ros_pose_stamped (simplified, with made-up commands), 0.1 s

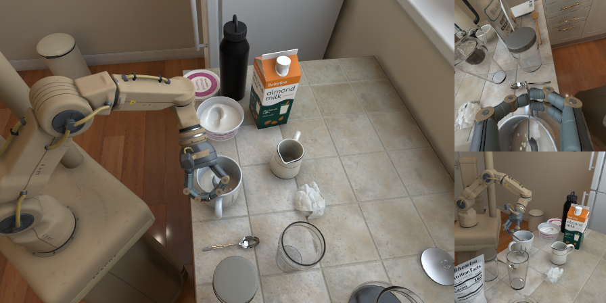R 321 256 130, 67 -42 -62, -67 -70 -24, 0, tips 0 -7 108, 10 4 109, -10 4 109. Camera 488 89 680, -33 44 -84, 79 61 1
pose: {position: {x: 0.3209, y: 0.2563, z: 0.1299}, orientation: {x: 0.814, y: -0.381, z: 0.434, w: 0.054}}
gripper: {position: 0.0000}
thumb: {thumb_x: 0.0000, thumb_y: -0.0070, thumb_z: 0.1083}
index: {index_x: 0.0097, index_y: 0.0043, index_z: 0.1090}
middle: {middle_x: -0.0097, middle_y: 0.0043, middle_z: 0.1089}

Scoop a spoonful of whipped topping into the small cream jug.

pose: {position: {x: 0.3338, y: 0.2699, z: 0.1312}, orientation: {x: 0.815, y: -0.381, z: 0.434, w: 0.053}}
thumb: {thumb_x: 0.0000, thumb_y: 0.0090, thumb_z: 0.0934}
index: {index_x: 0.0097, index_y: -0.0067, index_z: 0.1025}
middle: {middle_x: -0.0097, middle_y: -0.0098, middle_z: 0.0980}
